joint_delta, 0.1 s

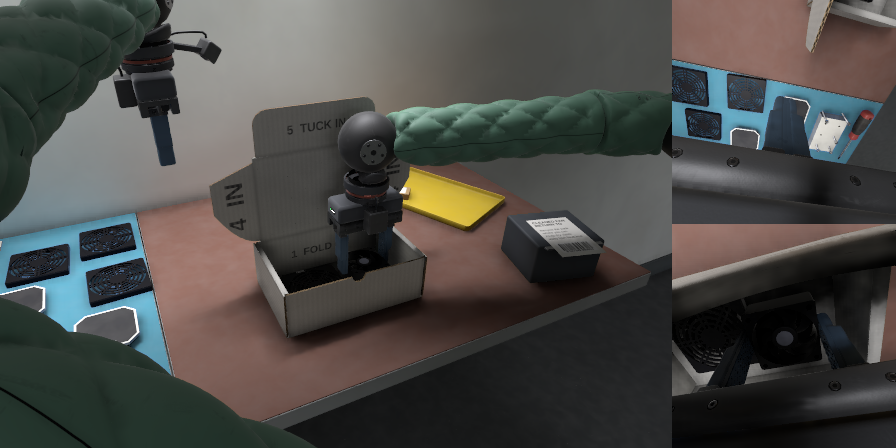R joints 99 9 -95 82 98 -87 73, 802 177 861, 0 1 -100, -1 -100 -1, 65. L joints 119 48 -108 75 107 -98 -65, 892 448 1061, 0 -1 -100, -100 0 0, 0. Torso joints 464. Base. Camera 218 493 1317, 79 -36 -50, -42 -91 0

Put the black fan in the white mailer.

R497501495503497507502497 L501500500499501499499501 T497
